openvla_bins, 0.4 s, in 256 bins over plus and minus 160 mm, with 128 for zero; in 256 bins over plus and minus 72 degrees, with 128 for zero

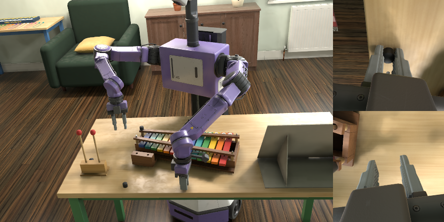R -224 76 1581, 11 95 29, -99 13 -6, 37. L 73 298 1321, 8 87 48, 23 -48 84, 19. Base. Camera 913, -8 -87 -48

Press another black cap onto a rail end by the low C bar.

65 180 91 129 137 133 100 128 128 128 128 128 128 0 128 128 128
